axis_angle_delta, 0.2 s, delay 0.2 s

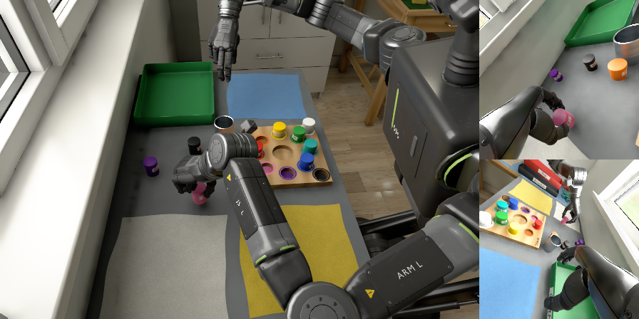R 491 -359 143, 0 0 -100, 26 97 0, 78, tips 15 0 124, 24 93 126, 6 94 126, -10 40 66, -21 39 59. L 564 23 58, 0 0 -100, -87 49 0, 27, tips 15 -24 124, 24 -66 125, 6 -67 125, -10 -41 57, -21 -40 52. Base. Camera 476 502 687, -1 -67 -74, -100 1 0

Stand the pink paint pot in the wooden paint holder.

right position: 0.0 0.0 0.0; gripper: 7.8; thumb: 0.0 0.0 0.0; index: 0.0 -0.1 0.0; middle: 0.0 0.0 0.0; ring: 0.0 0.0 0.0; little: 0.0 0.1 -0.1
left position: -3.0 -1.7 4.0; rotation: 0.00 0.00 1.00 8.2; gripper: 1.3; thumb: 0.1 -1.3 -0.3; index: -0.1 0.8 -0.2; middle: 0.0 0.5 -0.2; ring: 0.0 -0.1 -0.1; little: 0.0 -0.1 -0.1
